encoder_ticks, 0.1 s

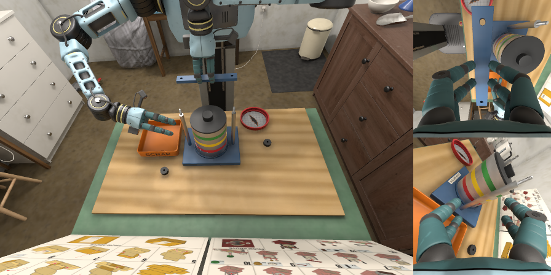R joints 66 68 -91 100 -21 45 113, 465 -140 930, 13 93 -35, 58 22 79, 73, tips 19 -43 131, 19 46 131, -19 45 131, -19 -46 131. L joints 104 18 -86 106 -75 93 89, 365 -13 1048, 0 -1 -100, 100 -1 0, 19, tips 19 17 130, 19 -18 130, -19 -18 130, -19 17 130. Torso joints 688. Base. Camera 853 37 1404, -58 -9 -81, -3 100 -9
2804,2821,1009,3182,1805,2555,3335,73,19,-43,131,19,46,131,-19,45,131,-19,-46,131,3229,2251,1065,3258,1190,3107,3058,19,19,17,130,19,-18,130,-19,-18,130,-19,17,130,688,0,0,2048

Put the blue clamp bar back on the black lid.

2845,2806,1019,3185,1623,2554,3164,52,19,-31,131,19,35,131,-19,34,131,-19,-35,131,3217,2221,1049,3089,1165,3124,2923,4,19,-7,117,19,20,106,-19,21,105,-19,-20,106,688,0,0,2048
